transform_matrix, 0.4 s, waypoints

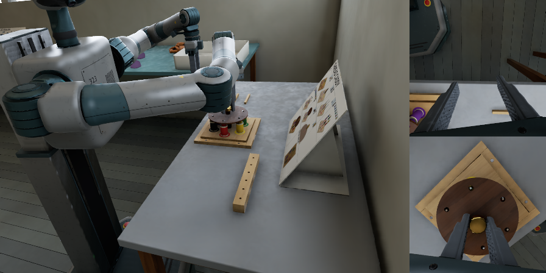R 485 239 104, 0 0 -100, -88 -47 0, 30. L 324 497 163, 0 0 -100, 3 100 0, 70. Base. Camera 579 -788 583, -16 85 -50, 99 13 -10
right matrix: 0.475 -0.880 0.001 0.485 -0.880 -0.475 0.002 0.239 -0.001 -0.001 -1.000 0.104; gripper: 0.030
left matrix: -1.000 0.027 0.003 0.324 0.027 1.000 -0.001 0.497 -0.003 -0.001 -1.000 0.163; gripper: 0.070
base: 0.000 0.000 0.000

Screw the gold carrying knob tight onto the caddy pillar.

right matrix: 0.475 -0.880 0.000 0.486 -0.880 -0.475 0.001 0.239 -0.001 0.000 -1.000 0.102; gripper: 0.042
